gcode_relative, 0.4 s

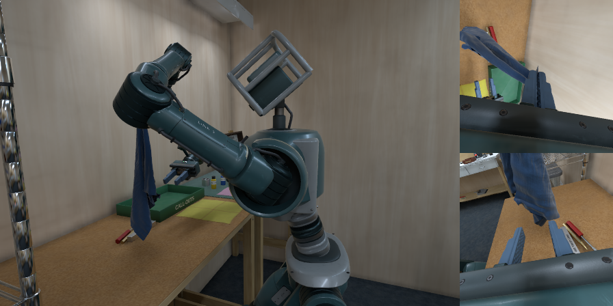R 425 -101 186, 21 93 -31, 98 -22 1, 40. L 448 58 442, 69 -14 -71, 69 -19 70, 2. Base. Camera 7 837 434, 20 -97 -14, -98 -20 -2

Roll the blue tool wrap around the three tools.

T2 G91 G1 X0.0 Y0.0 Z0.0 A0.0 B0.0 C0.0 S4.7
